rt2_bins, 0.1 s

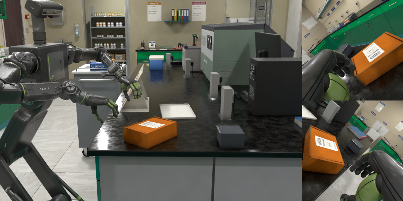R 435 -186 174, 31 21 -93, 79 49 37, 51, tips 15 14 124, 21 80 125, 4 80 125, -13 81 121, -27 83 109. L 440 194 172, 31 -20 -93, -79 49 -37, 52, tips 15 -13 124, 21 -81 125, 4 -81 125, -12 -81 122, -28 -83 109. Base. Camera 928 -1479 600, -21 95 -25, 98 22 -1

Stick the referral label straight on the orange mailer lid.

1 128 128 128 128 128 128 119 128 128 128 128 128 128 128 128 128 128 128 128 128 128 128 128 128 128 128 128 128 115 128 128 128 128 128 128 128 128 128 128 128 128 128 128 128 128 128 128
